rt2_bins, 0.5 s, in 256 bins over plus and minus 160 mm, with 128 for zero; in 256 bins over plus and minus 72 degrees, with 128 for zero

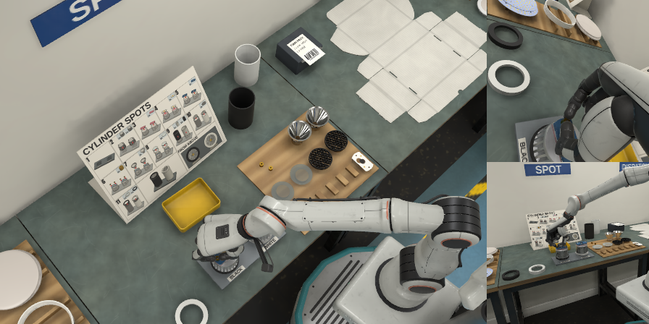R 510 352 87, 0 0 -100, 73 69 0, 0, tips 24 52 154, 27 80 157, 9 62 91, -14 59 81, -31 59 73. Base. Camera 214 678 1566, 26 -36 -89, -76 -65 4

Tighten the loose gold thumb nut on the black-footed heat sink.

0 127 128 128 129 128 85 255 128 128 128 128 128 128 128 129 127 128 129 127 128 128 128 128 128 128
